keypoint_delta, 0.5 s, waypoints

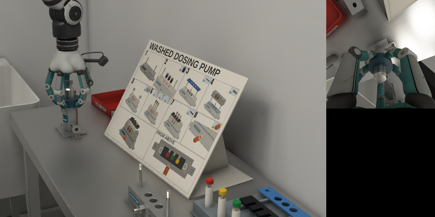R -254 523 1452, 0 100 0, -82 0 -58, 51, tips 0 -33 146, 31 -10 146, 20 27 146, -20 28 146, -32 -10 146. Camera 621, 1 35 94, 100 -2 0

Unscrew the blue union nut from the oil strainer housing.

R500498499508501494491501504t500498499i502499501m501502501r498501500l499499500
